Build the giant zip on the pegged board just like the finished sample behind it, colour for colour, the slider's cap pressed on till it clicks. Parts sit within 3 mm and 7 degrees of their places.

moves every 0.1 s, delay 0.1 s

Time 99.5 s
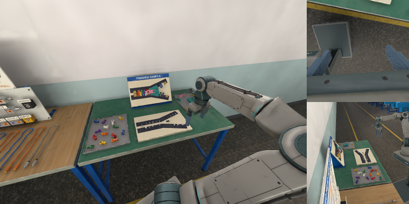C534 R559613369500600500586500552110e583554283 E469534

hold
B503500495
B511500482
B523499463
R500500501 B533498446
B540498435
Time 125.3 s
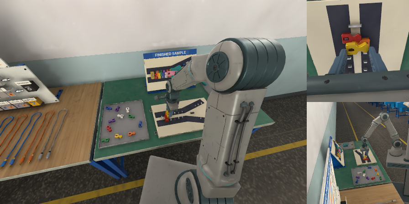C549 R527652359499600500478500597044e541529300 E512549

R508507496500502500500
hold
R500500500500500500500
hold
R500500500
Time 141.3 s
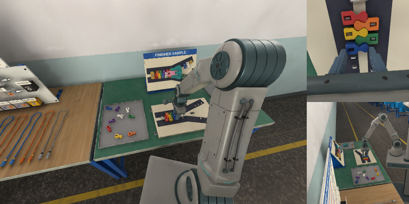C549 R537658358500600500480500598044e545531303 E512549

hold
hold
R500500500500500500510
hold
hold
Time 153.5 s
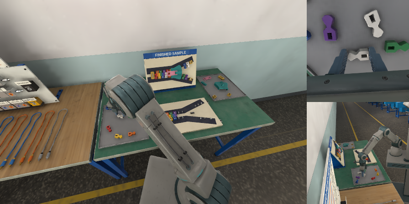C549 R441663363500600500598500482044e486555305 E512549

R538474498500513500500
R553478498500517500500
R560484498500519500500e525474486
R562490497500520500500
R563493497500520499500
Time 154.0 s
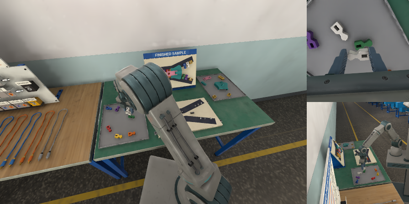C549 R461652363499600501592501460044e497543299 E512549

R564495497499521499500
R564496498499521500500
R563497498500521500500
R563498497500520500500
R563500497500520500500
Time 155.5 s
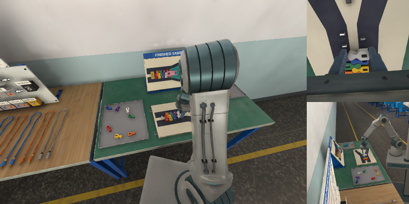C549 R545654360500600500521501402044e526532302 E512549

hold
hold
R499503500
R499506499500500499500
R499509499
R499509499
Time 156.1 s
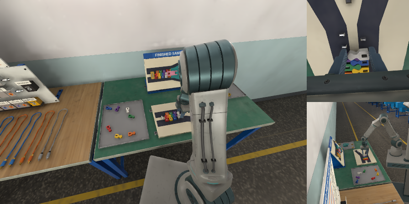C549 R544655360500600501521501402044e526532302 E512549

R500509500
R500509500
hold
R500502500
hold
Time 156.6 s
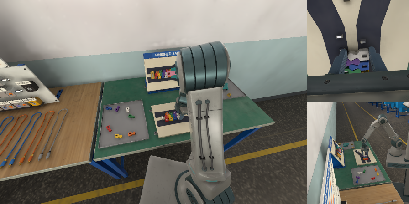C549 R544660360501600500521500402044e525534305 E512549

hold
R500500500500500500510
hold
hold
hold
R499496500e496499498
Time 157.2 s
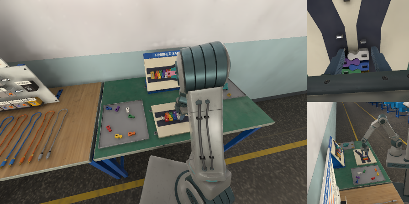C549 R544660360501600501521500402054e525534305 E512549

R498488500
R486482498500499500500
R467481493500496500500
R450484490499494500500
R441488489499494500500
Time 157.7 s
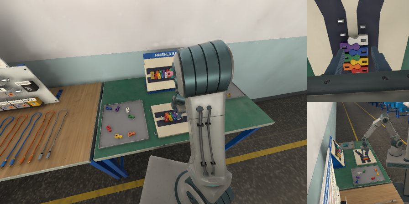C549 R535653358501600501524501403054e522531299 E512549

R439492489500494500500
R439494488500493500500
R439496488500493500500
R438497489500493500500
R438498489500493501500
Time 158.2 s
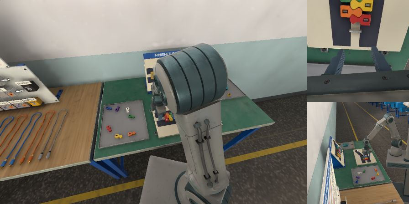C549 R504649352501600500535500406054e514530289 E512549

R438499488499493501500
R439500488499493501500e474509492
R438501489500493500500e473511493
R438502489500493500500e473512494
R439503489500493501500
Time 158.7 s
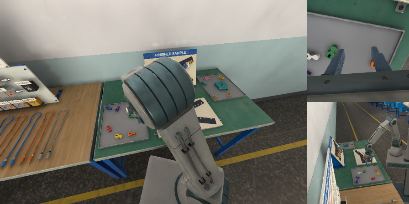C549 R472649346501600500547500412054e502533285 E512549

R439505489500493501500
R439506488500493501500
R440508489500494500500
R443511490500494500500
R453514492500495501500
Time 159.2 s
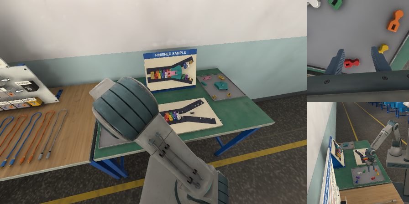C549 R440652340501600500557500418054e487542284 E512549

R470514494500496501500
R486510498
R495505499
hold
hold
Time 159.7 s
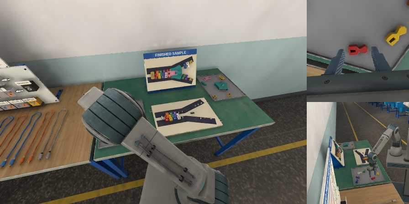C549 R429658338500600500561500420054e479550285 E512549

hold
R501507500
R501513500
R501516500500500499500
R500513501
R500507500
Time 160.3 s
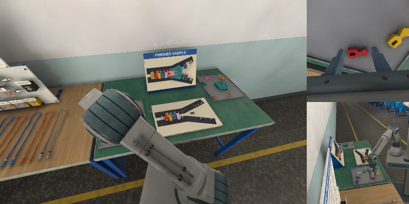C549 R429662338501600500561500420054e478551285 E512549

hold
hold
R500500500
R500500500500500500460
R500500500500500500460
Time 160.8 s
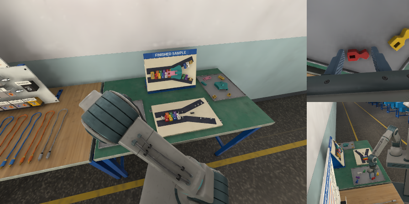C549 R429664338501600500561500420054e477552286 E512549

R501500500500500500460
R501500500500500500490
R500498500500500500490
R500491500500500500490
R504483501500501500500
R521477505501503500500
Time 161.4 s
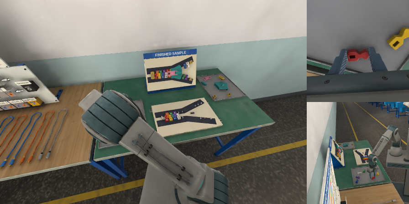C549 R429661338501600500561499420044e477552286 E512549

R540475509500504500500
R555479512500505500500
R561485514500506500500
R563491514500507500500
R564493514500507500500
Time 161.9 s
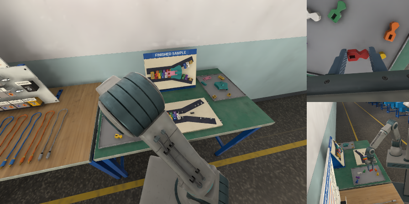C549 R453652344500600501553500415044e490540285 E512549

R564494514499507500500e526486503
R564495515499507500500
R564497514500507500500
R564498515500507500500
R563498514500507500500
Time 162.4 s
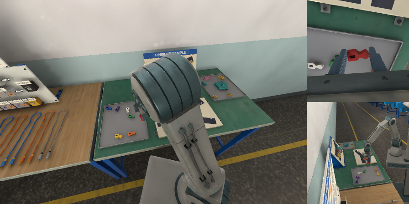C549 R486649351499600500542500409044e504533287 E512549

R563499515500507499500
R564501515500507499500
R564502515500506500500
R564503515500506500500
R564503514500507500500
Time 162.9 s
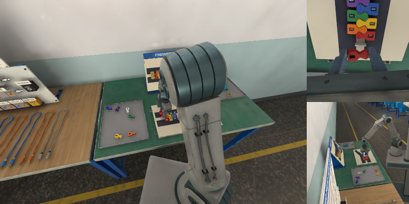C549 R518649359499600500531500405044e516531294 E512549

R561506514500507500500
R556508513500506500500
R542509510500504500500
R526509505500503499500
R511506502
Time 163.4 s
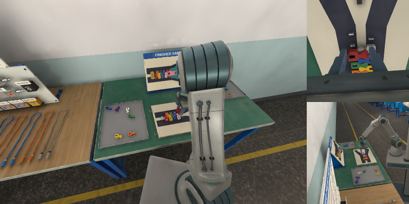C549 R545653365499600499522500402044e525533304 E512549

hold
hold
hold
R499503500501500500500
R499507500
R499509500
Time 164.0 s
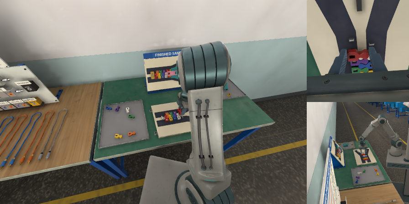C549 R547654365500600500521500402044e526534306 E512549

R499509500
R499509500
R500509499
hold
R500502500
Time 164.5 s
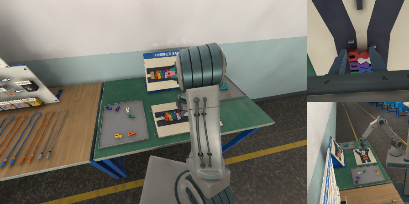C549 R546659365500600500521500402044e526536309 E512549

hold
hold
R500500500500499500510
hold
hold
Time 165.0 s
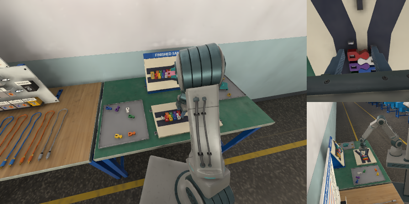C549 R546660365500600500522500402054e526536309 E512549

hold
R499495499
R498488499
R488482494500493500500
R471480486500483499500
R456482478500474499500
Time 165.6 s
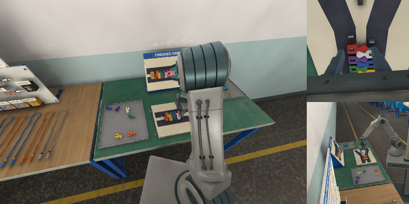C549 R543655364500600500528500404054e525534305 E512549

R447486475500470500500
R445491474500469500500
R445495474500468500500
R444497473500468500500e490495480
R444498474499468500500
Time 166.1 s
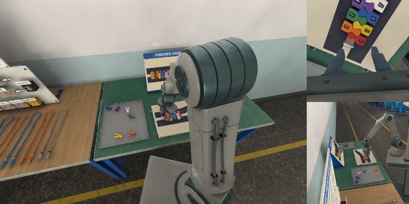C549 R516649351500600501573500432054e523527290 E512549

R444500473499468500500
R445502473499468501500
R445504473500468501500
R444505474500468500500
R445508474500468500500
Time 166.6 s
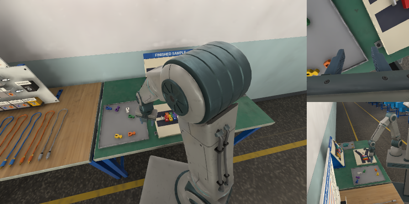C549 R487650337500600501599500483054e517527284 E512549

R448512475499470501500
R459515480499476501500
R474515488500485501500
R488512494500493500500
R496506498
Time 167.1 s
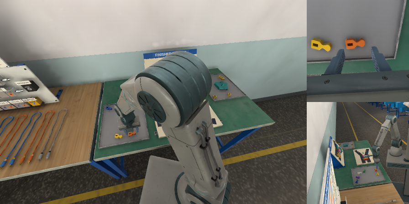C549 R467657327500600500597500524054e507531285 E512549

hold
R500499500500500501500
hold
hold
R500507500
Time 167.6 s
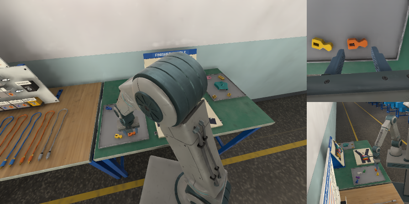C549 R466657327500600500597500525054e506531285 E512549

R500513500501500499500
R500516500
R500513500
R501508500
R501503500
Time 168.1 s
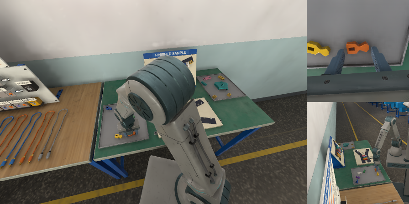C549 R466663327501600501597499525054e502534288 E512549

hold
hold
R500500500500500500460
R500500500500500500460
R500500500500500500460
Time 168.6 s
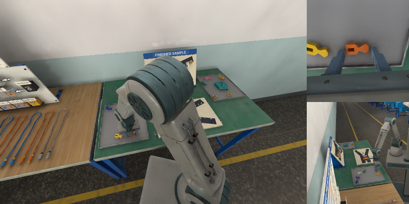C549 R466664327501600501597499525044e502534288 E512549

R500500500500500500490
R500498500500500500490
R500491500500500500490
R504483501500499500500
R519476507500491500500
R537473515500482500500
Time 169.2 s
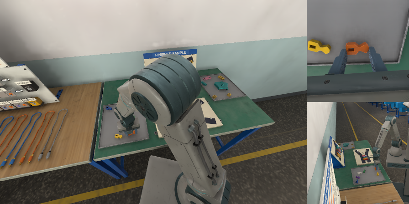C549 R467659327501600501596499527044e504532286 E512549

R550477521500475500500
R557485523500471500500
R559491523499469500500
R560493524500469500500
R560495524500469499500
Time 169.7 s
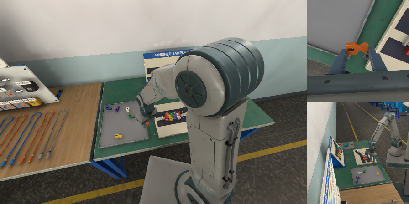C549 R494650338500600500573500568044e522526286 E512549

R559497524500469499500
R559499524500469499500
R560500525500469500500
R560502524500469500500e519504514
R560503524500469500500
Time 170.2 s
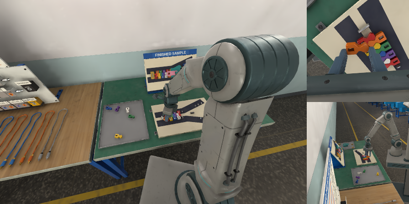C549 R525649351500600500527501596044e535525291 E512549

R557506523501470500500
R553508521501472500500
R539511516500479499500
R523510510500488499500
R510507504501495500500
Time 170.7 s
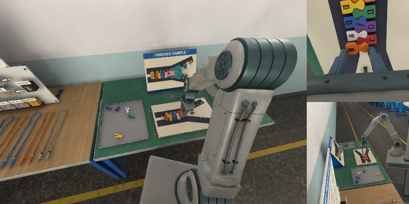C549 R550653361500600499482501598044e546529300 E512549

R503502501501498500500
hold
hold
hold
hold
R500503499
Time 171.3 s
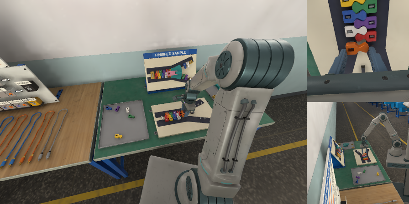C549 R551654361500600500479500598044e547530302 E512549

R500507499
R499509499
R499509500
R499509500
R500508500
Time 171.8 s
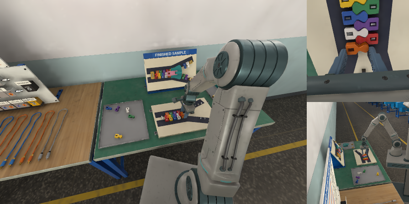C549 R551658361500600500479500598044e547531304 E512549

R500505500
hold
hold
R500500500500500500510
hold
hold
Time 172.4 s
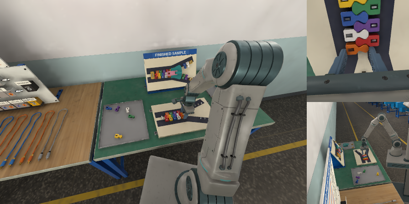C549 R551660361500600500479500598044e547532306 E512549

hold
R500498500
R498492499500501500500
R493484498500504500500
R475481492500513500500
R457481486500523500500
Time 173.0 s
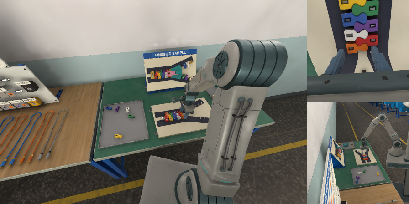C549 R550657361500600500481500598054e546531303 E512549

R443486480499529500500
R439490479499532500500
R438494479500533500500
R437495480500534500500
R437497479500534500500
